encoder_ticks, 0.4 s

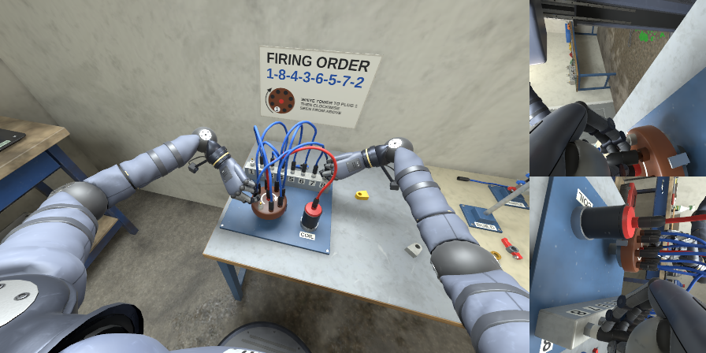R joints 54 16 -34 52 88 -82 -138, 661 -76 116, 53 48 -70, -70 71 -5, 6, tips 9 33 124, 28 50 124, 6 57 125, -10 43 56, -22 42 51. L joints 52 46 -58 86 119 -83 -145, 490 144 132, 29 -65 -70, 93 38 3, 9, tips 10 -33 124, 24 -56 126, 6 -57 126, -10 -43 58, -22 -41 52. Torso joints 707. Base. Camera 124 19 638, 65 16 -74, 24 -97 0
2659,2228,1659,2641,3052,1120,482,6,9,33,124,28,50,124,6,57,125,-10,43,56,-22,42,51,2638,2575,1386,3029,3403,1104,396,9,10,-33,124,24,-56,126,6,-57,126,-10,-43,58,-22,-41,52,707,0,0,2048

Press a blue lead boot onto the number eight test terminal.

2661,2223,1657,2629,3049,1122,476,0,20,75,103,19,36,116,4,37,114,-11,42,56,-21,42,51,2641,2573,1390,3025,3410,1097,400,28,16,-25,125,24,-68,126,7,-68,125,-10,-41,64,-22,-39,59,707,0,0,2048
